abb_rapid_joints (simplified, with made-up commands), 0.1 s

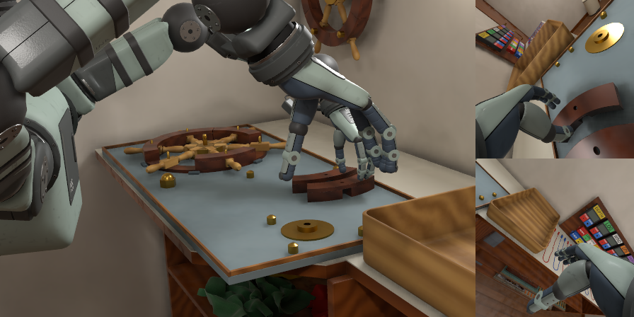R joints 171 65 45 96 83 -19 -68, 441 -411 241, 0 1 -100, 100 7 0, 81, tips 13 -10 103, 18 89 104, 3 90 105, -11 90 102. L joints 121 4 -9 59 -52 -35 -31, 625 138 57, 0 0 -100, -44 90 0, 43, tips 12 -12 105, 20 -67 106, 6 -67 106, -8 -34 55. Torso joints 627. Base. Camera 267 -1052 438, 11 96 -27, 99 -14 -7
T_ROB_R: MoveAbsJ [170.8,65.2,45.4,95.6,83.4,-18.7,-68.2], v10, fine, tool0;
T_ROB_R: g_MoveTo 80.6;
T_ROB_R: Set_thumb [12.5,-10.4,103.3];
T_ROB_R: Set_index [17.7,89.0,104.3];
T_ROB_R: Set_middle [3.3,89.6,105.3];
T_ROB_R: Set_ring [-10.5,89.9,102.2];
T_ROB_L: MoveAbsJ [121.4,4.4,-9.2,59.1,-51.9,-34.5,-30.8], v10, fine, tool0;
T_ROB_L: g_MoveTo 42.8;
T_ROB_L: Set_thumb [12.2,-11.8,104.6];
T_ROB_L: Set_index [20.1,-67.0,105.8];
T_ROB_L: Set_middle [5.9,-67.3,105.6];
T_ROB_L: Set_ring [-8.0,-34.2,54.9];
Set_torso [627.4];
Set_base [0.0,0.0,0.0];

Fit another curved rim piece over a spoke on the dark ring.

T_ROB_R: MoveAbsJ [170.7,65.1,45.4,95.5,83.4,-18.7,-68.2], v10, fine, tool0;
T_ROB_L: MoveAbsJ [121.1,4.5,-9.3,59.2,-51.8,-34.2,-30.9], v20, fine, tool0;
T_ROB_L: g_MoveTo 43.1;
T_ROB_L: Set_thumb [12.1,-12.0,104.6];
T_ROB_L: Set_index [20.1,-67.2,105.8];
T_ROB_L: Set_ring [-8.0,-34.2,55.0];
Set_base [0.0,-0.1,0.0];
